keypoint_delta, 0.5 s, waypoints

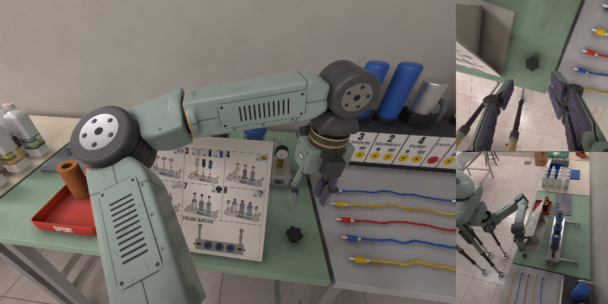R 177 365 317, 0 100 1, 99 0 14, 56. Base. Camera 544, 0 61 79, 100 0 0

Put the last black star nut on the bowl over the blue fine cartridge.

R500641503500501499500501499 B500500500
